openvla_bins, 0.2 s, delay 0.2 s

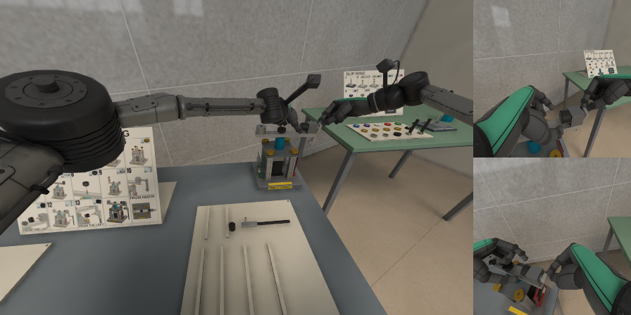R 291 -116 544, -69 63 37, -9 -58 81, 0, tips 8 48 122, 18 50 124, 6 45 63, -10 43 56, -22 42 51. L 203 -111 537, 65 46 61, 8 75 -66, 23, tips 16 -20 125, 15 -72 126, 6 -44 74, -10 -40 66, -21 -39 60. Base. Head 6 21. Camera 1211, -3 -82 -57

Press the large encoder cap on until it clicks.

128 128 128 128 128 128 1 128 128 128 128 128 128 128 128 128 128 128 128 128 128 128 135 128 128 128 128 128 58 128 128 128 128 128 128 128 128 128 128 128 128 128 128 128 128 128 128 128 128
